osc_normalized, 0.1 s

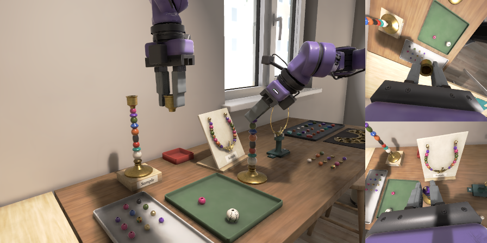R 490 -1 194, 71 5 -71, 7 -100 0, 22. L 550 263 268, 0 0 -100, -99 -12 0, 30. Base. Camera 192 621 332, 66 -72 -22, -74 -67 -5

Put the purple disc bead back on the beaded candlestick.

[0.000, 0.000, 0.000, 0.000, 0.000, 0.000, 0.26, 0.000, 0.000, 0.000, 0.000, 0.000, 0.000, 1.00, 0.000, 0.000, 0.000]
